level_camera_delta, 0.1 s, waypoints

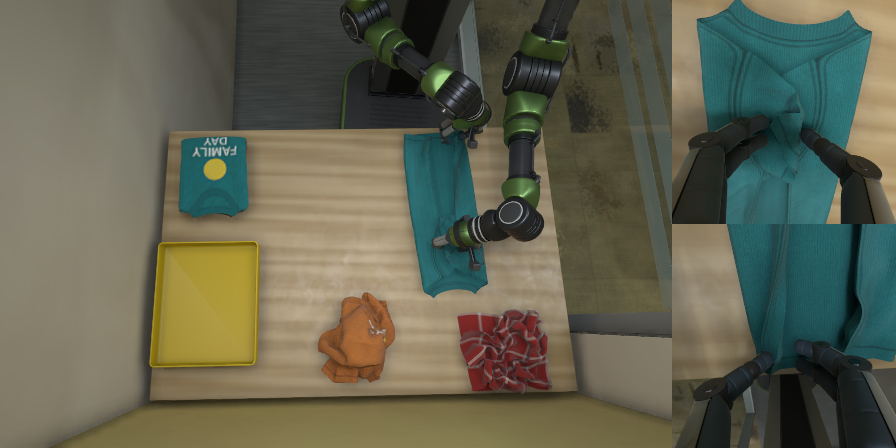R 335 1064 487, -4 100 0, -100 -4 -8, 23, tips 0 -20 145, 12 19 147, -12 19 147. L 305 1061 188, -4 100 -4, -100 -4 -7, 34, tips 0 27 146, 12 -25 147, -12 -25 147. Base. Camera 1093, 1 97 22, 100 -1 0

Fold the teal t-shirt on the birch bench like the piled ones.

R497498498499500516501i500500500m500500500 L498498500499500519503t500502500i500499500m500499500
